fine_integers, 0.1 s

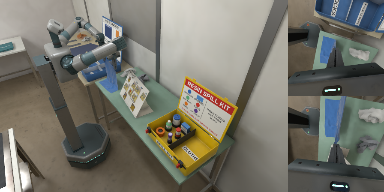R 507 -104 1135, -1 0 -100, 100 -1 -1, 3. L 510 162 1127, 0 0 -100, 91 42 -1, 3. Base. Camera -176 -1662 2094, 43 65 -63, 82 -57 -4
50663,-10373,113462,-22315,-22079,109,266,50974,16244,112713,-16922,-26439,68,251,0,0,0

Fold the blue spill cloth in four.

52634,-10465,111674,-22341,-22096,69,465,52878,16267,111019,-16441,-26702,-51,0,8,-24,-1
